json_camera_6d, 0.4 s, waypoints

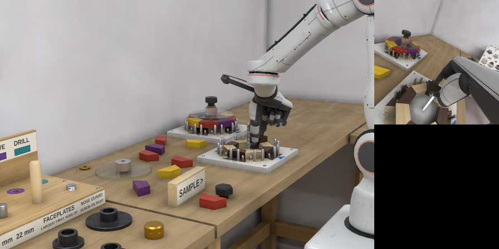R 221 34 1814, -11 88 46, 46 -36 81, 11, tips 22 45 176, 22 91 178, 9 64 89, -14 61 79, -31 60 72. Base. Camera 503, -1 -97 -22
{"arm": {"position": [0.221, 0.034, 1.814], "rotation": [-0.882, -0.298, 0.365, 0.459, -0.364, 0.811], "gripper": 0.011, "thumb": [0.022, 0.045, 0.176], "index": [0.022, 0.091, 0.178], "middle": [0.009, 0.064, 0.089], "ring": [-0.014, 0.061, 0.079], "little": [-0.031, 0.060, 0.072]}, "base": [0.000, 0.000, 0.000]}

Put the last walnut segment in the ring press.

{"arm": {"position": [0.220, 0.042, 1.811], "rotation": [-0.887, -0.292, 0.358, 0.450, -0.370, 0.813], "gripper": 0.000, "thumb": [0.024, 0.059, 0.172], "index": [0.023, 0.078, 0.175], "middle": [0.009, 0.064, 0.089], "ring": [-0.015, 0.061, 0.079], "little": [-0.031, 0.060, 0.072]}, "base": [0.000, 0.000, 0.000]}
